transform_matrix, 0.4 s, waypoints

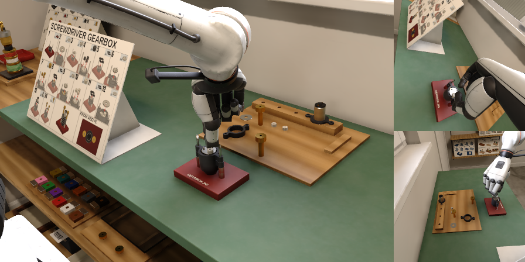R 526 -62 104, 0 1 -100, 67 74 1, 3, tips 24 49 154, 25 85 157, 9 62 101, -14 57 93, -31 56 82. Base. Camera -20 -633 566, 58 65 -49, 71 -70 -8
matrix: -0.742 0.671 0.002 0.526 0.671 0.742 0.012 -0.062 0.006 0.010 -1.000 0.104; gripper: 0.003; thumb: 0.024 0.049 0.154; index: 0.025 0.085 0.157; middle: 0.009 0.062 0.101; ring: -0.014 0.057 0.093; little: -0.031 0.056 0.082
base: 0.000 0.000 0.000

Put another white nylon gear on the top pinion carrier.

matrix: -0.748 0.663 -0.001 0.684 0.663 0.748 0.010 -0.044 0.007 0.007 -1.000 0.092; gripper: 0.007; thumb: 0.024 0.046 0.155; index: 0.025 0.087 0.157; middle: 0.009 0.062 0.106; ring: -0.014 0.057 0.094; little: -0.030 0.056 0.084
